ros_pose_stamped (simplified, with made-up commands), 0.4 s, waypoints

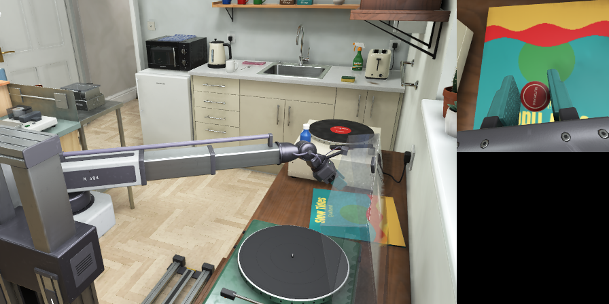R 542 -809 131, 23 -70 -68, -95 -31 -1, 36. Base. Camera -701 -891 803, 84 35 -42, 38 -92 -2
pose: {position: {x: 0.5416, y: -0.8092, z: 0.1307}, orientation: {x: 0.739, y: -0.540, z: 0.327, w: 0.234}}
gripper: {position: 0.0356}
base: {forward: 0.0000, left: 0.0000, turn_left: 0.000}

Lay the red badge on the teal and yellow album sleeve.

pose: {position: {x: 0.5417, y: -0.8091, z: 0.0849}, orientation: {x: 0.739, y: -0.540, z: 0.327, w: 0.234}}
gripper: {position: 0.0318}
base: {forward: 0.0006, left: 0.0000, turn_left: 0.000}
